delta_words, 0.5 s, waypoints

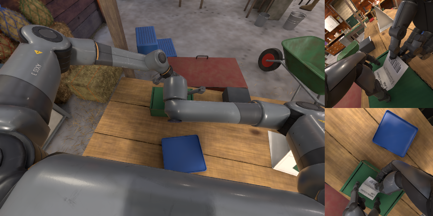R 72 499 336, 10 59 80, -4 81 -59, 0, tips 17 44 122, 25 60 124, 6 61 124, -13 40 66. L 78 541 410, 0 100 -7, -100 0 6, 61, tips 17 7 123, 28 -98 125, 6 -43 75, -13 -40 67. Base. Head 9 59. Camera 634, 0 86 52, 100 0 0

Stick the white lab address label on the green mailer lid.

R up 7 away 6 close 1t504526485i499485494m500486493r500500495 L left 1 down 4 tipaway 0 close 1t500499500i500499499m500500500r500500500 B500500500
